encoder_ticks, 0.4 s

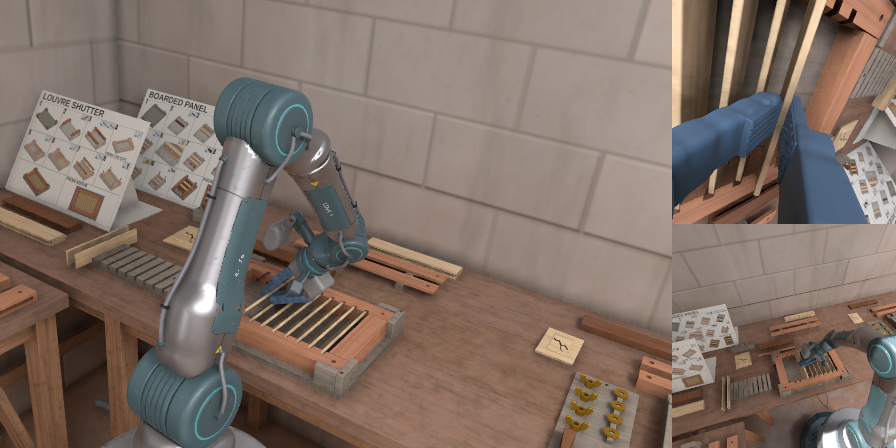R joints 24 15 127 53 56 -42, 460 -9 61, 23 63 -74, 25 70 67, 5. Torso joints 27. Base. Camera -662 -289 761, 90 13 -42, 18 -98 10
2319,2218,3490,2656,2687,1566,5,27,0,0,2048

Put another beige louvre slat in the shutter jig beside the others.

2319,2219,3488,2655,2688,1567,20,27,0,0,2048
